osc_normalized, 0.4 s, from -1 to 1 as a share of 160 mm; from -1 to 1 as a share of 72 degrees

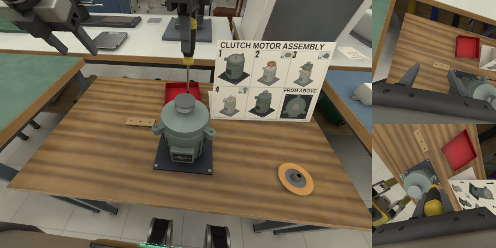R 482 42 337, 0 0 -100, 97 -22 0, 29. L 466 321 318, 41 2 -91, 4 -100 0, 70. Base. Head 6 51. Camera 116 8 488, 63 7 -78, 11 -99 0

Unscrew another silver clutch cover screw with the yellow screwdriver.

[0.004, -0.002, -0.001, -0.003, 0.000, -0.692, 0.99, 0.000, 0.000, 0.000, 0.000, 0.000, 0.000, -0.27, 0.000, 0.000, 0.000, 0.000, 0.000]
